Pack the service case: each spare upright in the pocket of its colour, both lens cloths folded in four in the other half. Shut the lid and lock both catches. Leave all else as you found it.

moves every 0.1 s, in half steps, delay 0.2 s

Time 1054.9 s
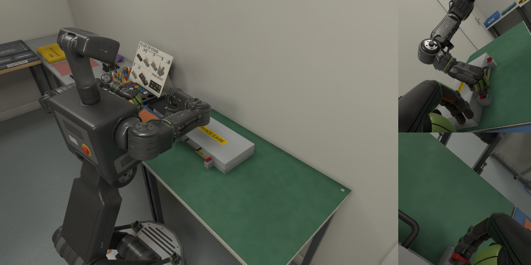C538 R464716527525594522429533438005t516537624i524557625m507557625r490540563l479540557e500646469 L414694550539590483417543536017t515469624i524437625m506437625r490460566l479461559e320662522

Rt502521492l500500498
Rr500500497l500500498
hold
Rr500501497l500501498
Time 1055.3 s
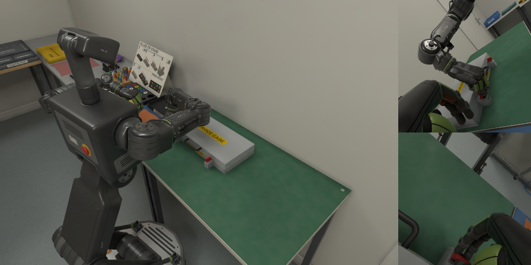C538 R464716527525594522429533438005t515537624i524557625m506556625r491540560l479540555e500646469 L414693550539590483417543536017t515469624i524437625m506437625r490460566l479461559e320662522

hold
hold
R504500499501506498500r499501499l500501499
R502500499501514498500
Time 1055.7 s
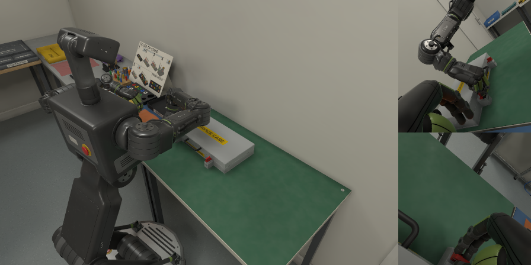C538 R464716527525594522429533438005t515537624i524557625m506556625r491541557l479541552e500646469 L414694550539590483417543536017t515469624i524437625m506437625r490460566l479461559e320662522

R502500499502520499500
R502500499502526499500r500502499
R502500499502528499500
R502500499502530499500
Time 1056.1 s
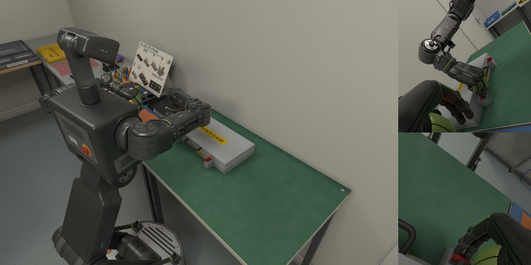C538 R464716527527594520424533444005t515537624i524557625m506557625r490541557l478542552e500647469 L414694550539590483417543536017t515469624i524437625m506437625r490460566l479461559e320662522

R502500499501530498500
R502500501501530498500
R502500501502530499500
R504500501502532499500
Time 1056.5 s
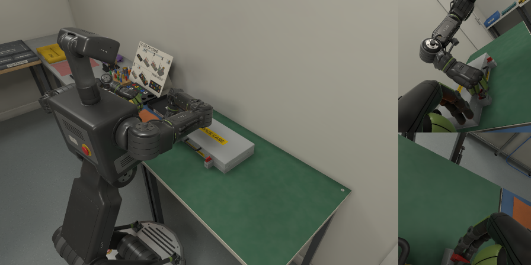C538 R464716527531594513413534464005t515537624i524557625m506557625r490543556l478542551e502647468 L414693550539590483417543536017t515469624i524437625m506437625r490460566l479461559e320662522

R504500501502532499500
R504500499501530498500
R504500499501530498500
R504500501501530498500
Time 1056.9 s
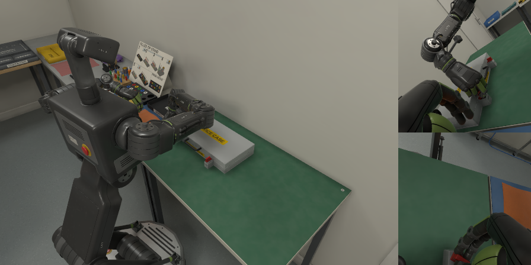C538 R464716527533594506407533484005t515537624i524557625m506557625r490543556l478542551e503647466 L414693549539590483417543536017t515469624i524437625m506437625r490460566l479461559e320662522

R504500501502530499500
R504500501502532499500
R504500501499532498500
R504500501499530498500
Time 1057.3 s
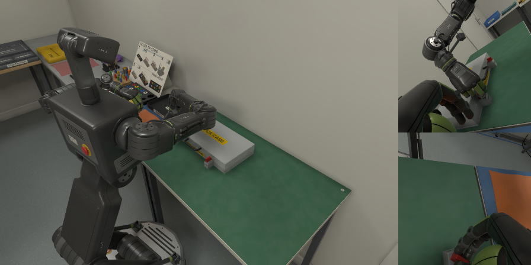C538 R464716527533594499406533505005t515537624i524557625m506557625r490543556l478542551e505647465 L414693549539590483417543536017t515469624i524437625m506437625r490460566l479461559e320662522

R504500499501530498500
R504500499501530498500
R506500498501530498500
R506500498502530499500
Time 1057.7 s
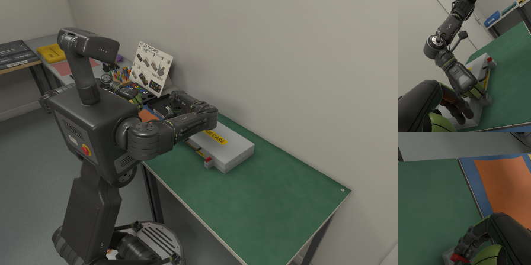C538 R464716528532594491409533526005t515537624i524557625m506557625r490543556l478542551e507647464 L414694550539590483417543536017t515469624i524437625m506437625r490460566l479461559e320662522

R506500498502532499500
R506500498499532498500
R506500498499530498500
R506500498499530498500
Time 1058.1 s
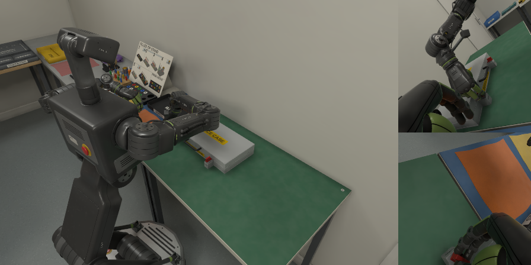C538 R464716528529595485417532545005t515537624i524557625m506557625r490543556l478542551e509647462 L414694550539590483417543536017t515469624i524437625m506437625r490460566l479461559e320662522

R506500498501530498500
R506500498501530498500
R506500498499526498500
R504500499499522498500e496524495
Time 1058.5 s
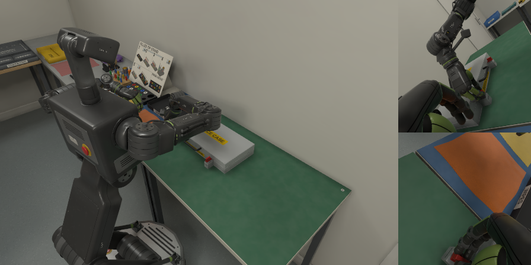C538 R464716528525595479429532562005t515537624i524557625m506557625r490543556l478542551e510646462 L414694550539590483417543536017t515469624i524437625m506437625r490460566l479461559e320662522

R499500498499516498500e486566485
R501500498499512498500e476590480
R505500496499508498500e479564485
hold
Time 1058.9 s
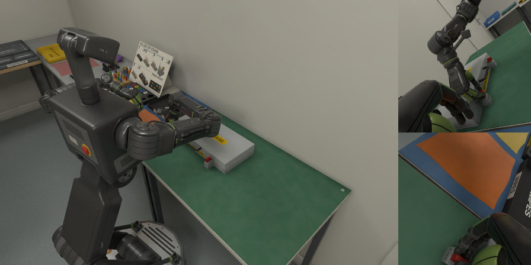C538 R464716528522595476439533572005t515537624i524556625m506557625r490543556l478542551e509652459 L414693550539590483417543536017t515469624i524437625m506437625r490460566l479461559e320662522

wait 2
Rt502516494i498492497m500492496
Rt501505498i499497499m500497499
Rt500499500i500501500m500501500
Rt500497500i500503500m500503500
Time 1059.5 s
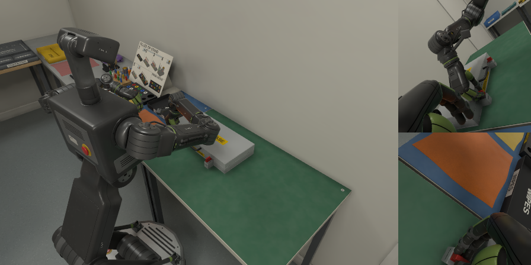C538 R464716528521595475441533573005t515537624i524557625m506557625r490543556l478542551e507661457 L414694550539590483417543536017t515469624i524437625m506437625r490460566l479461559e320662522

Rt500495500i500505500m500505500
Rt500495500i500506500m500506500r500498504l500499502
Ri500506500m500506501r500499503l500498505
Rt500499500i500503500m500506502r500498506l500499504
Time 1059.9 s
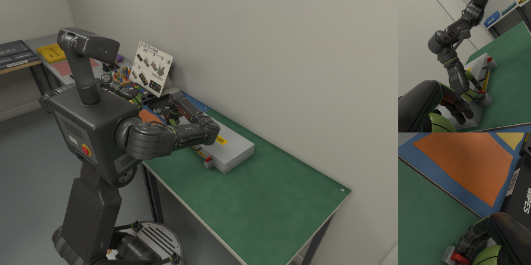C538 R464716528522594475441533573013t515533624i524560625m506560624r490543556l478542551e507660457 L414693550539590483417543536017t515469624i524437625m506437625r490460566l479461559e320662522

R499500498i500499500m500506502r500500504
Rm501507502r500500504l501500502
Rm501507503r500500502
Rm501507503r500500502l500500502
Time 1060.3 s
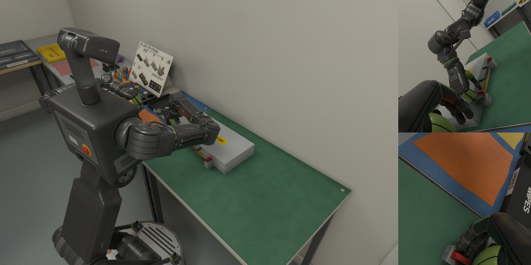C538 R465716528522594475441533573017t515531624i524564625m506561624r490541562l478540556e507660457 L414693549539590483417543536017t515469624i524437625m506437625r490460566l479461559e320662522

Rm501507503r500500502l500500502
Rm500508503
Rm500508504r500499501
Rm500509504l501499501
R499496496
R499490496m501509504
R499482498m501502501
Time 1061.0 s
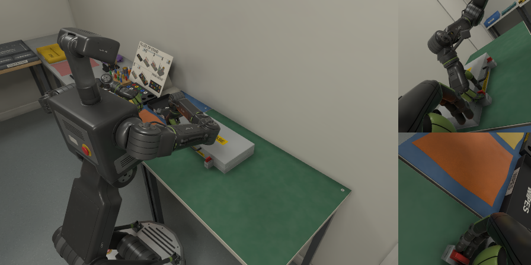C538 R465715528522594475441533574017t515531624i524563625m506562624r490540566l479540559e507660458 L414693549539590483417543536017t515469624i524437625m506437625r490460566l479461559e320662522

R499474498m500495498
R499472496500498500500m499494498
R500474494500496500500m499495498
R502476491499492502500
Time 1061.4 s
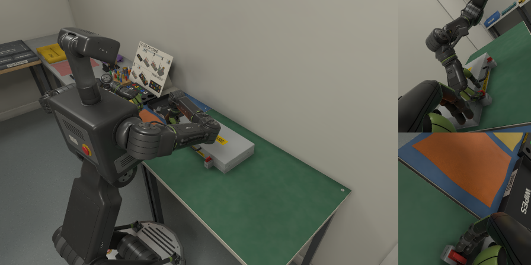C538 R465713528522594475441533573020t515531624i524563625m507567627r490540566l479539560e508659458 L414694550539590483417543536017t515469624i524437625m506437625r490460566l479461559e320662522

R501478489498490501500
R501480489498490501500
R502480491500492500500
R502482491500492500500
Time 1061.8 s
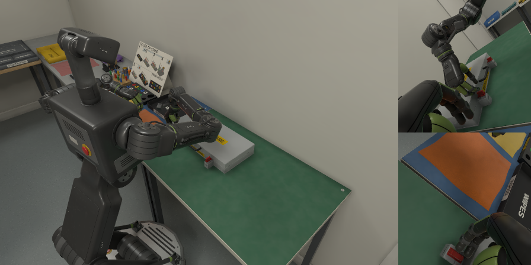C538 R465708527522594475438533571017t515531624i524563625m506563625r490540566l479539560e509657458 L414694550539590483417543536017t515469624i524437625m506437625r490460566l479461559e320662522

R500486492498494501500
R500488494498494501500
R501490496
hold
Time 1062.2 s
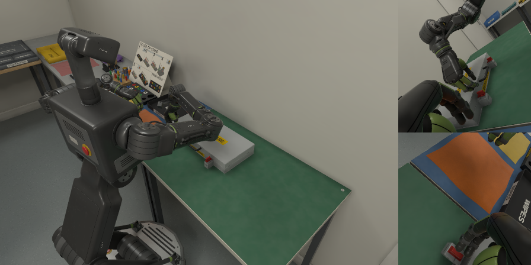C538 R465704525524594476433534566017t515531624i524563625m506563625r490540566l479539560e510655458 L414694550539590483417543536017t515469624i524437625m506437625r490460566l479461559e320662522

R501498496
hold
hold
R504492484501496502500t500494500i500506500m500506500 L499494496t500507500i500493500m500493500
R508486471501492502500t500482500i500518500m500518500 L495492497t500519500i500482500m500481500
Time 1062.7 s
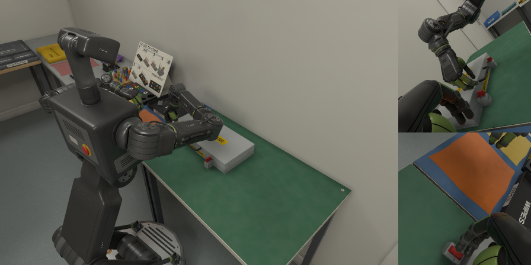C538 R465703525525594476432534565017t515531624i524563625m506563625r490540566l479539560e510655458 L414694550539590483417543536017t515469624i524437625m506437625r490460566l479461559e320662522

R512478455503486503500t500471500i500528501m500527501 L495490497t500529500i500474501m500474500
R514474446503484503500t500467499i500534499m500532501 L493488496t500534499i500470500m500469500
R517470441501484504500t500476498i500525498m500526499 L493484496t500525499i500479500m500475500
R516470439502482506500t500486498m500515499 L491484498
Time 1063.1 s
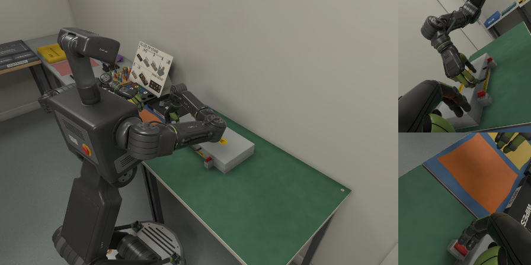C538 R467701520525595479428533561053t515513625i524581626m506581626r490540566l479539560e514655454 L413693550539590483417543536054t515487625i524419626m506419626r490460566l479461559e319661522

R516470437502480506500 L491486498i500494498
R518470437501480504500 L491486498i500496499
R518470437501482504500 L491484496
R518468439502482506500 L491484496
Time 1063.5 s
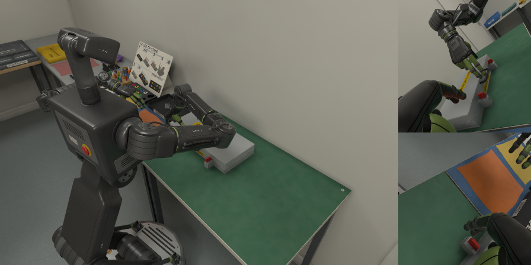C538 R470695508524596484419529551096t515488623i524606624m506606625r490540566l479539560e522654444 L412690550539590483417543536096t515512623i524397625m506394626r490460566l479461559e318660521

R518470437502482506500 L491486496
R518470437501482504500 L491486498
R518470437501482504500 L491486498
R519470441501482504500 L491486498
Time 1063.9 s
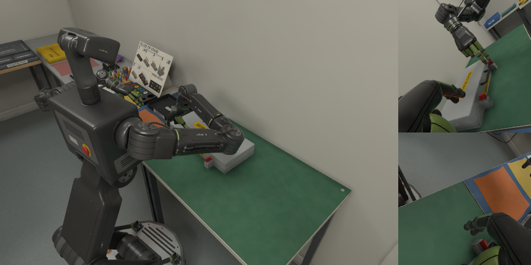C538 R474689495523597489412525540096t515488623i524606624m506606625r490540566l479539560e528652433 L410687550539590483417543536096t515512623i524394624m506394626r490460566l479461559e317658521

R516474446501484504500 L493488496
R514478453501486504500 L495488497
R511482464501490504500 L495490497
R508488475501492502500 L496492499
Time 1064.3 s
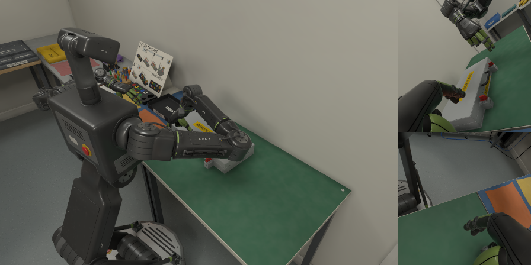C538 R478683483521597494407522529096t515488623i524606624m506606625r490540566l479539560e532650422 L408685550539590483417543536096t515512623i524394624m506394626r490460566l479461559e316657520

R503494487
R500496494
hold
hold
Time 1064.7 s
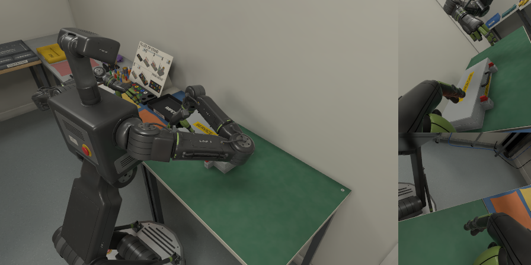C538 R480680478520598496405521523096t515488623i524606624m506606625r490540566l479539560e533648417 L407683550539590483417543536096t515512623i524394624m506394626r490460566l479461559e315657520

hold
hold
hold
hold
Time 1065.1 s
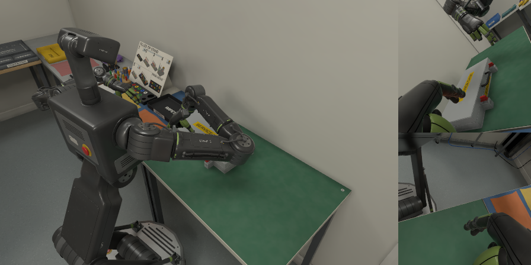C538 R480680477520598495405521523096t515488623i524606624m506606625r490540566l479539560e533648417 L407684550539590483417543536096t515512623i524394624m506394626r490460566l479461559e315657520

hold
hold
hold
hold
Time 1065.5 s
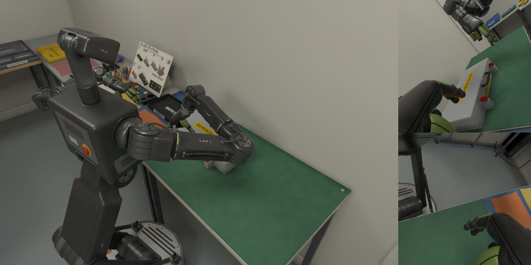C538 R480680478520598495405521523096t515488623i524606624m506606625r490540566l479539560e533648417 L407684550539590483417543536096t515512623i524394624m506394626r490460566l479461559e315656520

hold
hold
hold
hold
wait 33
done
